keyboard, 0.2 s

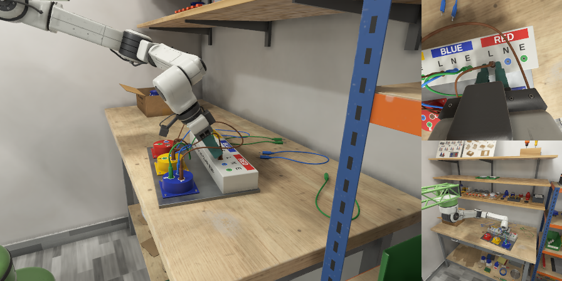R 11 298 754, 50 85 13, 26 -1 -97, 19. Base. Camera 387, 0 33 94, 100 1 0

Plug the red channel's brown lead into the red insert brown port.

> a8 r24 s2 z3
